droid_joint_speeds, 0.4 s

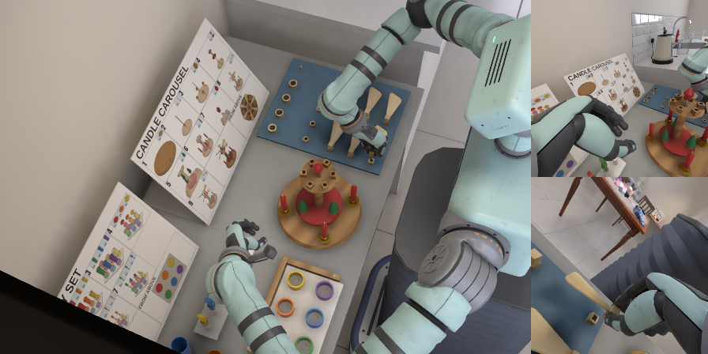R joints 48 47 -76 100 126 -100 -88, 279 -174 870, 1 6 -100, -100 9 -1, 1, tips 13 29 104, 14 49 105, 5 37 58. L joints 35 68 -36 105 125 -60 21, 424 198 1068, -34 -51 -79, -84 55 1, 16, tips 13 -25 105, 18 -54 105, 3 -53 105. Torso joints 365. Base. Camera 105 699 2453, 23 -41 -89, -93 -35 -8

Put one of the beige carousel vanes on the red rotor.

[0.19, 0.43, 0.29, 0.65, 0.14, 0.69, 1.14, 1.00, 0.000, 0.000, 0.000, 0.000, 0.000, 0.000, 0.000, 0.000, -0.008, 0.00, 0.00, 0.00, 0.00, 0.00, 0.00, 0.00, 0.79, 0.000, 0.000, 0.000, 0.000, 0.000, 0.000, 0.000, 0.000, 0.000, 0.000, 0.000, 0.000, 0.000]
